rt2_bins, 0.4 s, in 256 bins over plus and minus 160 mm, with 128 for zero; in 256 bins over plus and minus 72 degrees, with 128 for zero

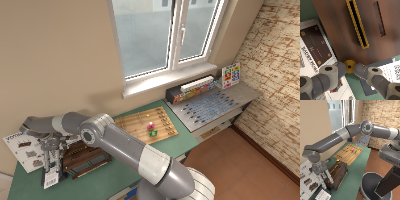R 429 654 191, 0 1 -100, -100 7 0, 11, tips 0 -18 175, 30 125 157, 0 16 177, -30 122 159. Base. Camera 20 143 964, 71 -11 -70, -16 -99 0

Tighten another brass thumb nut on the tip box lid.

0 128 128 128 127 128 51 235 128 127 129 128 128 128 128 128 128 128 128 128 128 128 128
